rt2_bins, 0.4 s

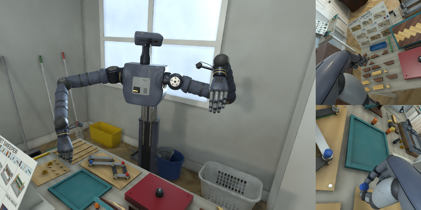R 502 -278 65, 0 -1 -100, 66 75 -1, 5, tips 16 32 124, 16 59 125, 7 45 63, -10 41 57, -21 41 51. L 408 454 470, 0 0 -100, -100 0 0, 96, tips 15 12 123, 21 -106 124, 4 -106 125, -13 -107 122, -28 -104 102. Base. Camera 1260 415 718, -92 -24 -30, -27 96 6

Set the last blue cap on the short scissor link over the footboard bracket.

0 98 144 129 127 128 82 255 128 128 128 128 128 128 128 128 128 127 129 127 127 129 127 128 128 128 128 128 128 0 128 128 128 128 128 128 128 128 128 128 128 128 128 128 128 128 128 128
